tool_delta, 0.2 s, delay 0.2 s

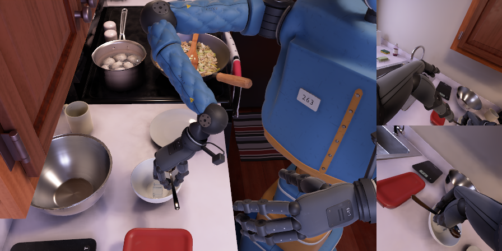R -42 782 563, 1 100 -3, -98 0 -18, 3, tips 17 36 123, 24 55 125, 6 55 125, -13 42 57. L 128 504 342, -64 49 59, 71 9 70, 96, tips 17 13 122, 29 -106 124, 6 -107 125, -18 -107 121. Camera 909, 0 71 70, 100 0 0

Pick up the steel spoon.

R509530502500518495497t502511497i499493498m500496498r500499501 L500500500
